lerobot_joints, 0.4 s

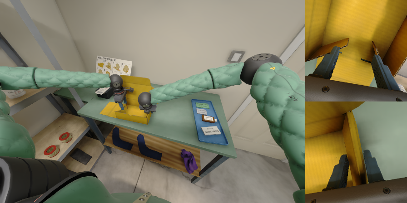R joints 97 5 -114 109 -117 71 -71, 637 206 881, 41 3 -91, 6 -100 0, 28. L joints 106 73 -121 124 84 -71 -30, 610 402 916, 4 -5 -100, -99 -17 -3, 58. Torso joints 684. Base. Head 17 41. Camera 140 31 1451, 71 22 -67, 29 -96 0
{"right_j1.pos": 96.9, "right_j2.pos": 4.9, "right_j3.pos": -114.3, "right_j4.pos": 109.1, "right_j5.pos": -117.0, "right_j6.pos": 71.2, "right_j7.pos": -70.8, "right_grip.pos": 26, "left_j1.pos": 106.2, "left_j2.pos": 73.0, "left_j3.pos": -121.4, "left_j4.pos": 123.5, "left_j5.pos": 84.5, "left_j6.pos": -70.5, "left_j7.pos": -30.2, "left_grip.pos": 53, "t1.pos": 684.4, "forward.pos": 0.0, "left.pos": 0.0, "turn_left.pos": 0.0, "pan.pos": 17.1, "tilt.pos": 41.3}

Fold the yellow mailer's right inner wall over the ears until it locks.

{"right_j1.pos": 96.9, "right_j2.pos": 4.2, "right_j3.pos": -115.7, "right_j4.pos": 109.9, "right_j5.pos": -121.6, "right_j6.pos": 72.3, "right_j7.pos": -67.5, "right_grip.pos": 25, "left_j1.pos": 105.8, "left_j2.pos": 72.7, "left_j3.pos": -121.7, "left_j4.pos": 123.2, "left_j5.pos": 84.5, "left_j6.pos": -70.5, "left_j7.pos": -30.4, "left_grip.pos": 54, "t1.pos": 683.8, "forward.pos": 0.0, "left.pos": 0.0, "turn_left.pos": 0.0, "pan.pos": 17.2, "tilt.pos": 41.3}
